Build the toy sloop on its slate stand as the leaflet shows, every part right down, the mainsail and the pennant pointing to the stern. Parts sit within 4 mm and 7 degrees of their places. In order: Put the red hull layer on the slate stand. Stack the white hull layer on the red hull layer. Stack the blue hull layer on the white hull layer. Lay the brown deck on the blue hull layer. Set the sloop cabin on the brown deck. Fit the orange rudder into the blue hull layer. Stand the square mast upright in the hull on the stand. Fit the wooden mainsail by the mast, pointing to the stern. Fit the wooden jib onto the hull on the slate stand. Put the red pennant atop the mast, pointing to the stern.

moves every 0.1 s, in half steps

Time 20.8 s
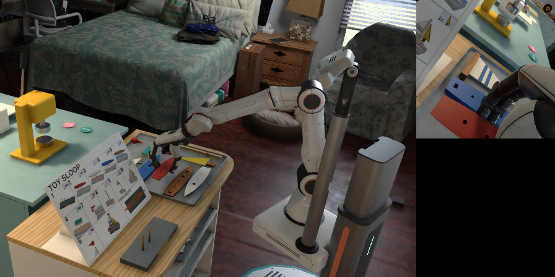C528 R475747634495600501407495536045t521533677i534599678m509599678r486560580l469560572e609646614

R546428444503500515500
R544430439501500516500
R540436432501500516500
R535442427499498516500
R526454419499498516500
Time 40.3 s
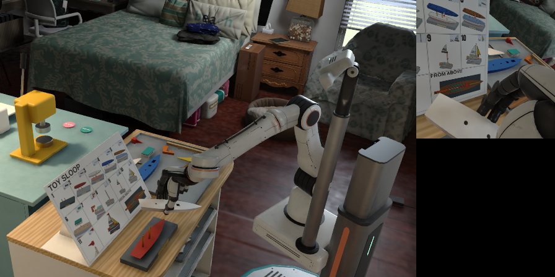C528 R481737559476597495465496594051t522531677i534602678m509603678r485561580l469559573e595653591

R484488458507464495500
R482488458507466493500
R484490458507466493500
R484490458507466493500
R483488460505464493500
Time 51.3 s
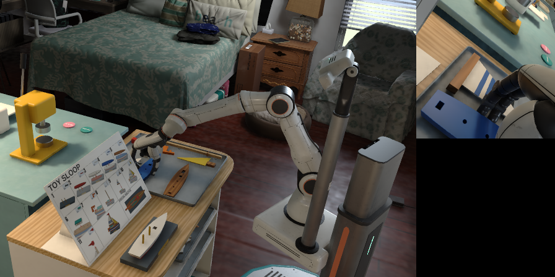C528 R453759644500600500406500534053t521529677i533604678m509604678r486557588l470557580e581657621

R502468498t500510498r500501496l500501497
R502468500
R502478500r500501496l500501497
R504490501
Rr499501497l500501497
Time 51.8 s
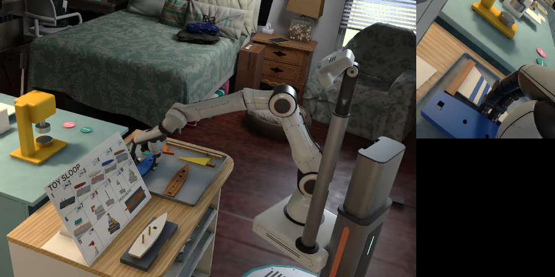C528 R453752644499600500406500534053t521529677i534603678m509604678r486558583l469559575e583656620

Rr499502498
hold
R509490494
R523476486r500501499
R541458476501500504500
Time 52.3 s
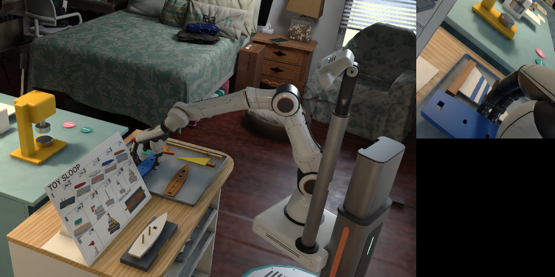C528 R456749642499600500406499533053t521529677i534603678m509604678r486560580l469559573e585654620

R558444464501500506500
R570434457501500506500
R574430453501500504500
R576430454501500504500
R577428452501500504500
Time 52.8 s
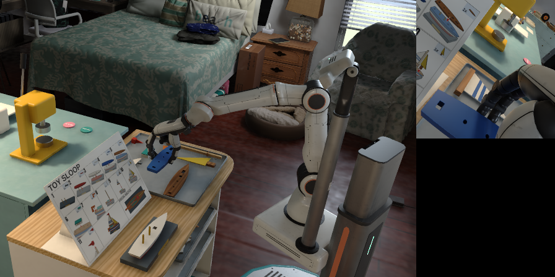C528 R474732631491600501406491534053t521529677i534603678m509604678r486561580l469559573e610646614

R575430451500502502500
R571432449500500502500
R569436440499500504500
R564438431499500506500
R556446421499500506500
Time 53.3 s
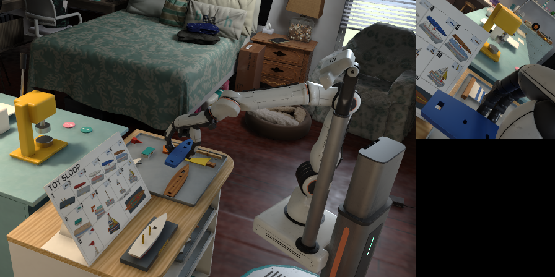C528 R492714614484599502407484534053t521529677i534603678m509604678r486561580l469559573e635645613

R546456413499500506500
R533468403499500506500
R522478396497500504500
R509490392496500499500
R495500391494500499500
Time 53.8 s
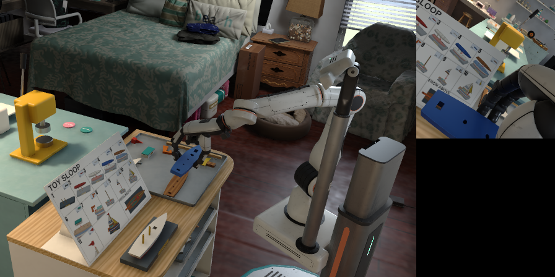C528 R498708590479598502409480535053t521529677i534603678m509604678r486561580l469559573e641646618

R482510395
R475520397494498497500
R468526402495498495500
R461532407495500495500
R455536410497500493500
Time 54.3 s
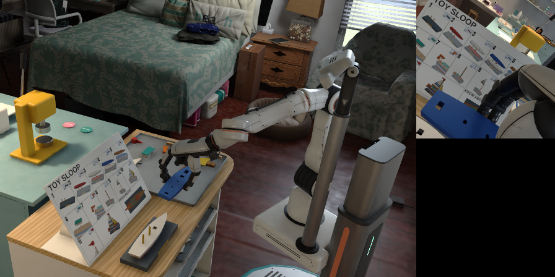C528 R490715559483598499408484536053t521529677i534603678m509604678r486561580l469559573e622645610

R451540415498500489500
R447542418500500488500
R444546420501498486500
R444548424503500486500
R444548430503500486500
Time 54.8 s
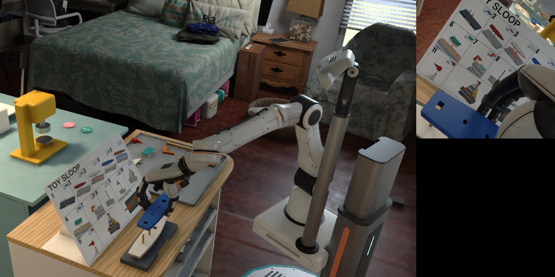C528 R475728537497600502407496537053t521529677i534603678m509604678r486561580l469559573e596652592

R457546447502500490500
R479544473501500496500
R495528495
R500510502498498502500
Rt502511499
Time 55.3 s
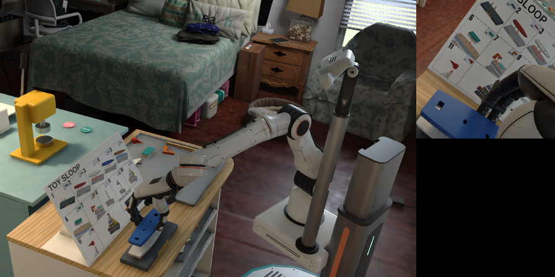C528 R471737531501600502407500536053t521529677i534603678m509604678r486561580l469559573e586659584

hold
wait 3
R502498502
hold
hold
R499502504
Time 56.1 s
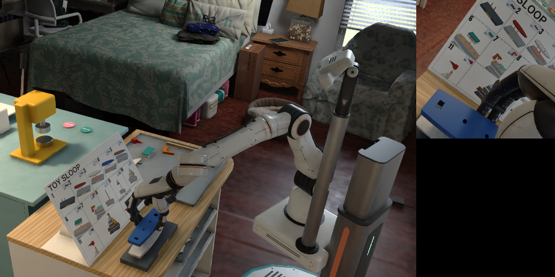C528 R471737532500600502407500536053t522529677i534603678m509604678r486561580l469559573e586659584

R499506504500498500500
R499508504t500510498
R502508502
R502508500
R502508500
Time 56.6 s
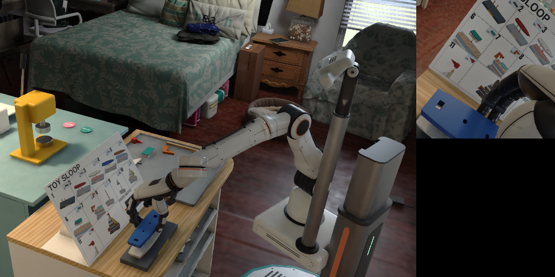C528 R471739532500600502406500535053t522529677i534603678m509604678r486561580l469559573e586659584

hold
hold
hold
hold
R502508502
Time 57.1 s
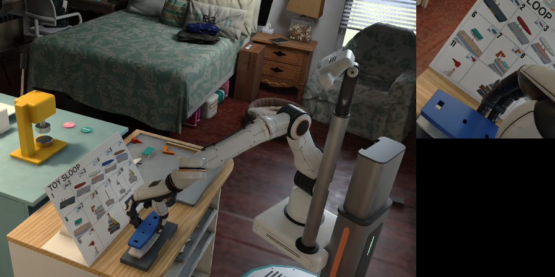C528 R471740532500600502406500535053t522529677i534603678m509604678r486561580l469559573e586659584

R502520502
R502526502
R502526500
R502520500
R500512502
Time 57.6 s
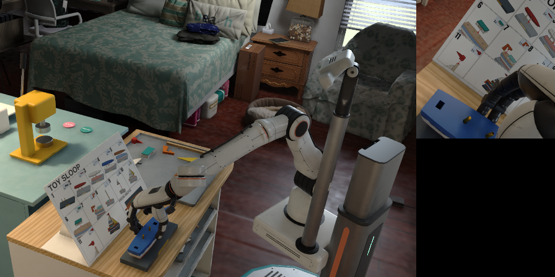C528 R471747532501600502406500535053t522529677i534603678m509604678r486561580l469559573e585660583

R500504502500500500500
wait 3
Rt500506499i499498500m500498499
Rt500499500i500499500m500499500
Ri500501500m500501500
Rt500499500i500502500m500502500
Rt500498500i500503500m500503500
Rt500498500i500503500m500503500
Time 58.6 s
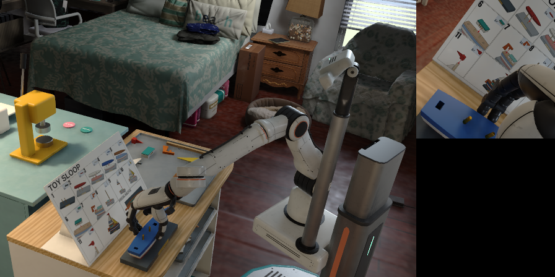C528 R470747532501600502406500535058t521526677i534605678m509606678r486561580l469559573e585660583

Rt500498500i500501500
Ri500501500r500498503l500499502
R502488502r500499505l501497507
R502470502r500499505l500498505
R502454502r500498509l502497505
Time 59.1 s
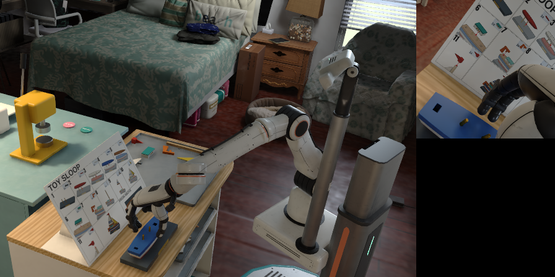C528 R470743532501600502406500535062t521525677i534607678m509608678r486559585l469557578e585659584

R502450502r500498507l501498504
R502464500r500499507l501498504
R502484500r500500503
Rr500500502l500500502
hold
R502498502l501501502
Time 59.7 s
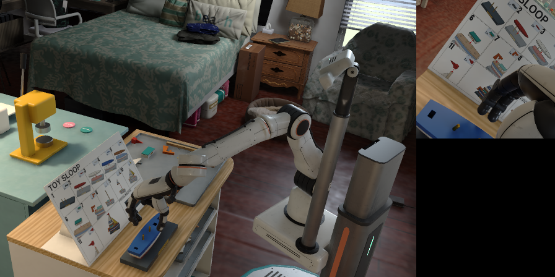C528 R470737532501600502406500535062t521525677i534607678m509608678r486557593l469555583e586659584

Rt500499500i500503501m500499500l501501501
Rt500491502i498513503m499488495
Rt500477502i494527502m498468472
Rt500467499i492528499m499458445
Rt500472497i492526495m501470438
Rt500482497i493515496m502488464
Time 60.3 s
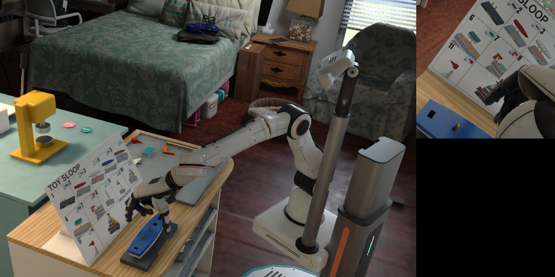C528 R470737532501600502406500535089t521492677i526641679m508563623r486557594l470555584e586659584

Rm501497488
Rm500500495
hold
R504492511499500504500t500507502i500495502m500501496
R509482526498500508500t500513501i500489502
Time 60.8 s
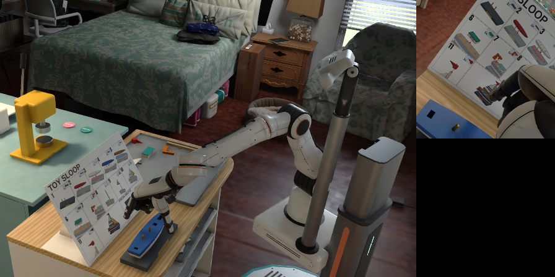C528 R471737533500600502407499536097t521486676i521647677m509562606r486557594l470555584e587658585

R515468550495498515500t500515501i500489501
R519456571492498521500t500511500i500490500
R522450586493498525500t500510500i500489500
R523452590495498526500t500512500i500487500
R524460594496500522500t500512500i500488500
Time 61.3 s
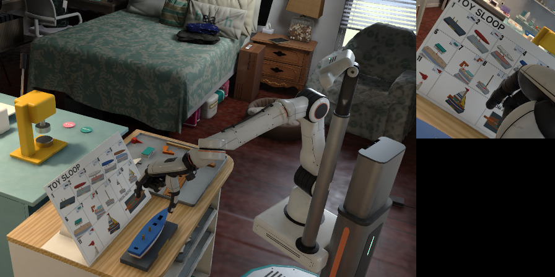C528 R474726551480598496408483534066t521507677i522627678m509562606r486557594l470555584e606648601

R525468599498500518500t500510500i500488500
R524478598502498513500t500509499i500488495
R521486600505498507500t500509495i500488490
R521496602506500503500t500509489i500495494
R521508600506500501500t501505495i500499500
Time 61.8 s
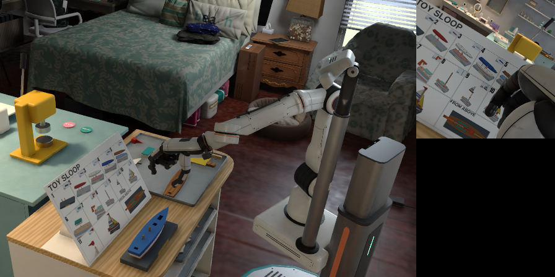C528 R479720576470595496409472532042t521522674i522608671m509562606r486557594l470555584e624645612

R521518600506500499500t500500505i500497501m500500498r500500498l500500499
R519526600507500497500t500494508i500497495m500500499r500500501l500500501
R518534595507500495500t500499499r500500501
R516542593506500491500t500503492i500502500m500500501r500500501l500500501
R515548589503498484500t500506497i500498499m500500499r500500499l500500499
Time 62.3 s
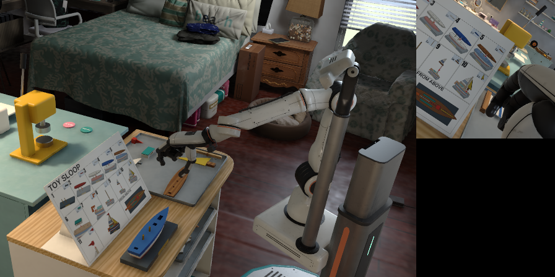C528 R484729605473596500408474529039t522524672i522606667m509562605r486557594l470555585e631645613

R512550582502498482500t499500498i500500499m500500501r500500499l500500499
R512552576502500482500t500501496i500501500
R510554571502500480500t500502497i500499501m500500499r500500499
R509556567500498480500t500506498i501495500m500500495r500500496l501501497
R508556563500498480500t500499497i500500498m500500501r500500501l501500500
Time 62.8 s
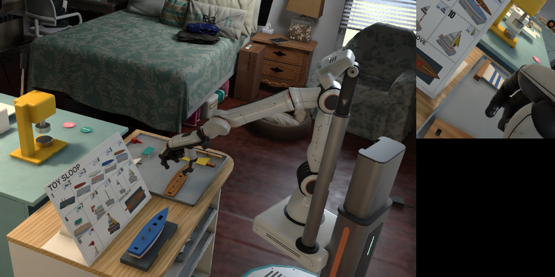C528 R487743624489599500405490528035t522527667i522605668m509562604r486557593l469555584e622645613

R507550548499500484500t500500499i500501500m500500502r500500501
R505542525t500502499i500499500m500500499r500501499l500500499
R504526511502500498500t500498499i500501499m500500501r500500501l500500501
R504510503m500500501
hold
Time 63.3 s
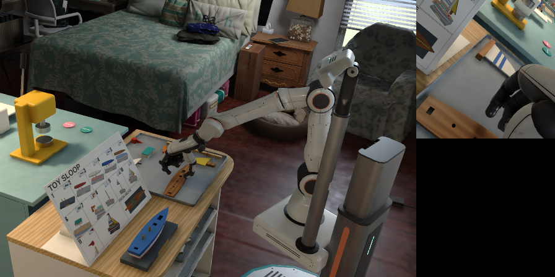C528 R488754632500600500404500527035t522528665i522605666m509562605r486557593l470555584e614645614

hold
hold
hold
hold
R504498499
hold
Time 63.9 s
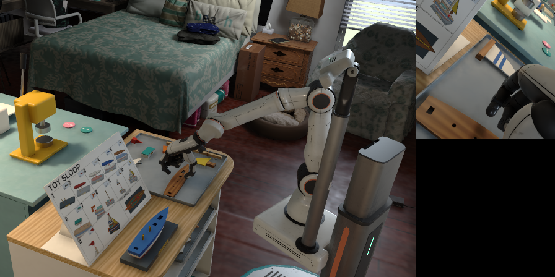C528 R488754632499600500404499527036t522526664i522606666m509562605r486557594l470555585e614645614

R502498500
hold
hold
R502512500
R502526500
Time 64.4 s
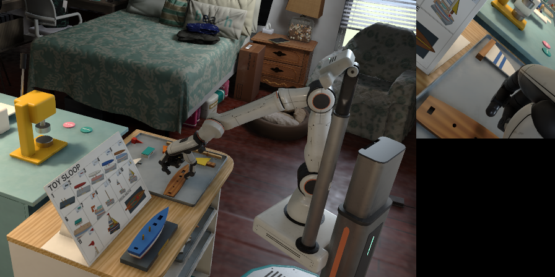C528 R488755632499600500404499527036t522526664i522606666m509562605r486557594l470555585e614645614

R502534500
R502528500
R502522500
R502516500
hold
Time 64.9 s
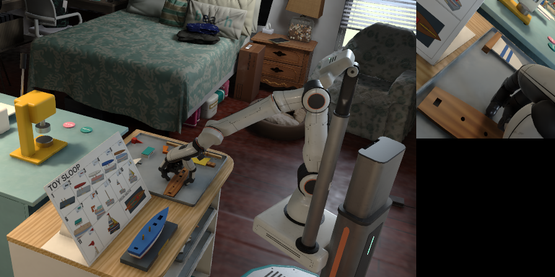C528 R488763632500600500404500527036t522526664i522606666m509562605r486557594l470555585e610646615

hold
hold
R502506500t501505491i501496491
R502508500
R502506502t501505492i501496493
Rt500500503i500499501
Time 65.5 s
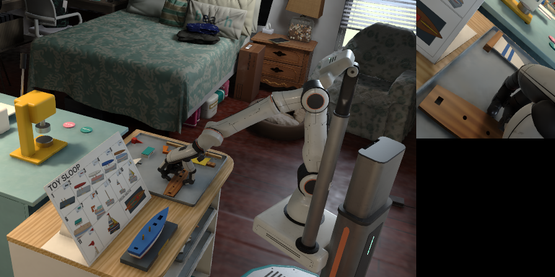C528 R488764632500600500404500527030t523531655i523602657m509562605r486557594l470555585e609646615

Rt500502504i500497502m500500498r500500498l500500498
Ri500497501m500500496r500500496l501500496
R504496501t500504499i501497498m500500495r500500496
R504492501t500504498m500500496r500501496l501501497
R502482500m500500497l500501498
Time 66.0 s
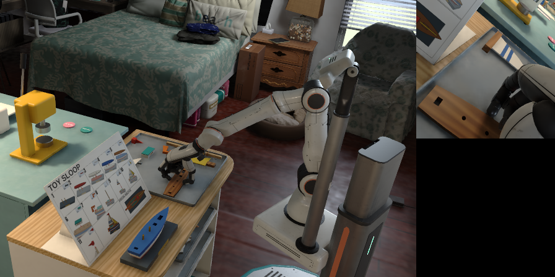C528 R489763632499600500404500527029t523531659i523601658m509562600r486557589l470556581e610646615

R502472500500500500500t500504498i500496498m500500498r499501497l500501498
R502466500t500505498m500500497l500501498
R502468500t500506498i500495498m500500497r499501497l500501498
R500478500
Rt501507498i501493498m500501497r500501497l500500498
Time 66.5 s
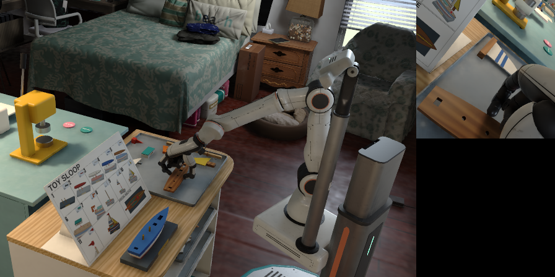C528 R488756632499600500404499527030t522531658i523601657m509562596r486558585l469558577e614645614

hold
Rt501509497i502492497m500501497r500501497l501501497
R502496500
R502484488501500504500t500510497i501491497m500500497r500501497l500501498
R500470471500500510500
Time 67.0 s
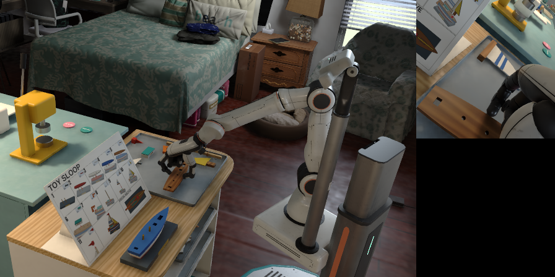C528 R488754630497600500404497527030t523531658i523601657m509563591r486559581l469559574e615645614

R499454455501502516500m500501497r500502498l500501498
R497442444502502519500
R496436436500502520500
R493436431498502520500
R492440427498500518500
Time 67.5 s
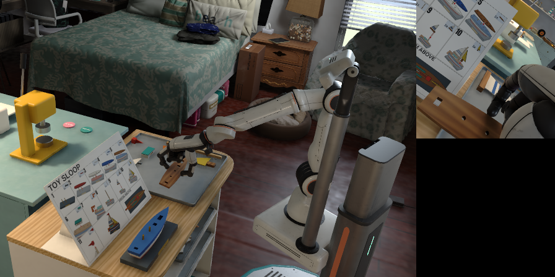C528 R486738613479598501406480529031t523531658i523601657m509564589r486561580l469560572e627645612

R491442423497500518500
R489446418493502515500
R489450412492502511500
R487458410493500505500
R484464407492500500500
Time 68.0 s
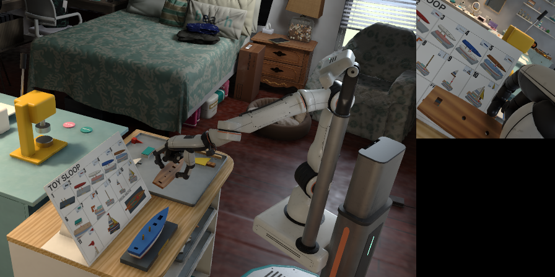C528 R482725589470595497409472532031t523531658i523601657m509564589r486561580l469560572e629645613

R482474405492500498500
R484484405492500498500
R483492401493500496500
R481502400493500493500
R480514404497500485500
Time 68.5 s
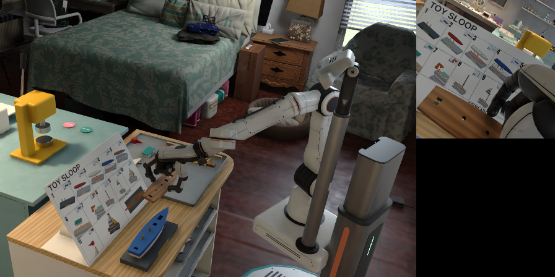C528 R477723562474596492409479534031t523531658i523601657m509564589r486561580l469560572e616645608

R480524406498500481500
R478532406500500478500
R479538410503500474500
R480544415505502473500
R484548427505502476500
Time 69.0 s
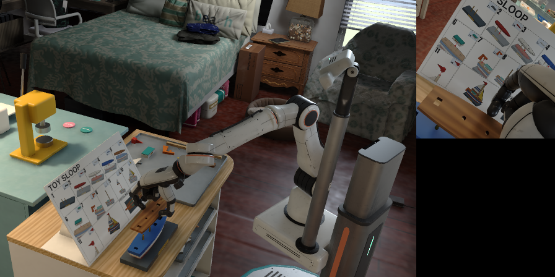C528 R472734537498600496407499536031t523531658i523601657m509564589r486561580l469560572e594653592

R490544455503500486500
R497536485
R500518500498498500500
hold
hold
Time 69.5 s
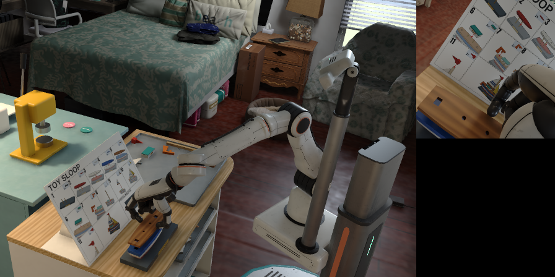C528 R472741533503600497407503535031t523531658i523601657m509564589r486561580l469560572e587658586

hold
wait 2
R500498502
R499498504
hold
hold
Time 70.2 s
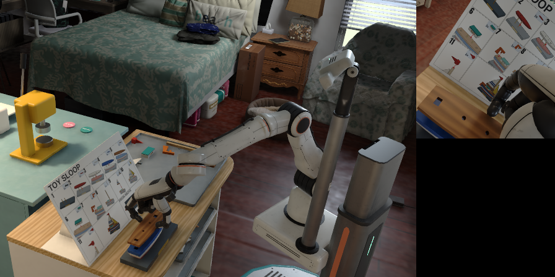C528 R471740533502600497407503535031t523531658i523601657m509564589r486561580l469560572e587657586

hold
R502504500
R502512500
R502516500t500511496i501492498r499500499
R502512500
hold
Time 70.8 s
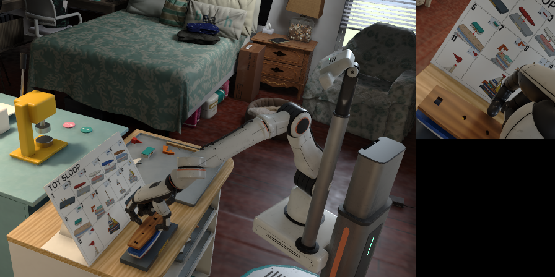C528 R471743533502600497407503535030t522532657i523602658m509564589r485561579l469560572e586658586

R502500502
hold
hold
R502508500
R502516500502500502500
R502518500501500504500
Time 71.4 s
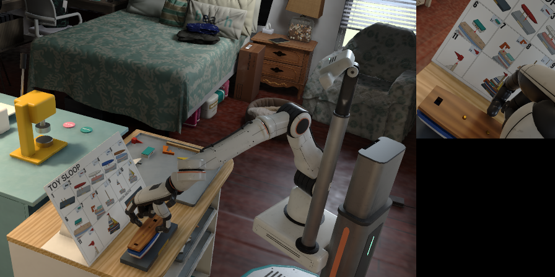C528 R471746533502600497406503535030t522532657i523602658m509564589r485561579l469560572e586658586

R502510500
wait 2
Rt500507498i501493498
Rt500503499i500497499
R502500502t500499501i500500501
Rt499499503i499502503
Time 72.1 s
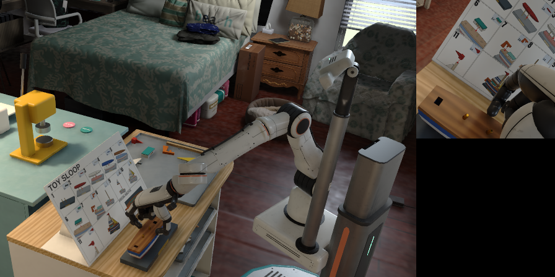C528 R471747533500600497406501535030t522532657i523602658m509564589r485561579l469560572e586658586

Rt500498504i499503505
Rt501497506i499503506
Rt499495509i499504509m500499502r500499502l500499502
Rt498496508i500503508m500499508
Rt498499503i500502504m500499508r500497509l501497507
